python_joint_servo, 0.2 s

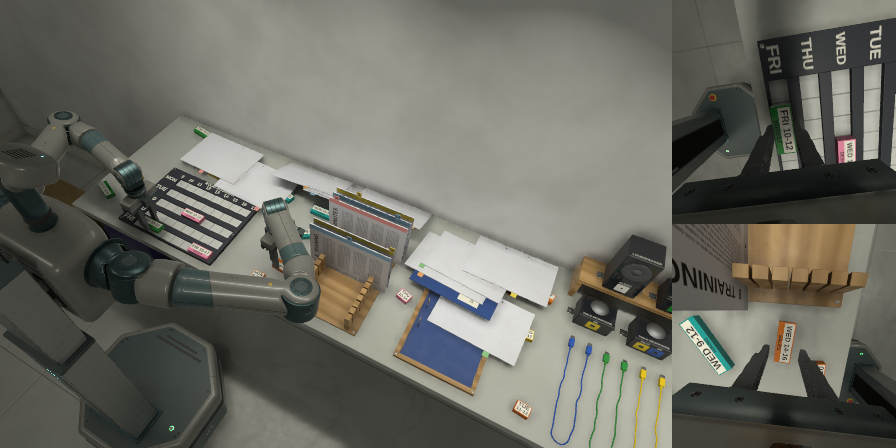R joints 76 69 -84 120 82 -86 145, 491 -390 63, 0 0 -100, -100 7 0, 54. L joints 81 36 -97 138 -103 88 13, 390 130 51, 0 1 -100, 100 1 0, 35. Torso joints 658. Base. Camera -234 -987 1387, 56 30 -77, 49 -87 2
right.servo_j([1.318, 1.205, -1.463, 2.089, 1.424, -1.501, 2.524])
right.gripper.move(0.054)
left.servo_j([1.420, 0.625, -1.689, 2.409, -1.804, 1.530, 0.235])
left.gripper.move(0.035)
torso.move(0.658)
base.move(0.000, 0.000, 0.000)

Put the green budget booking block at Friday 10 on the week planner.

left.servo_j([1.404, 0.626, -1.699, 2.401, -1.828, 1.525, 0.229])
left.gripper.move(0.000)
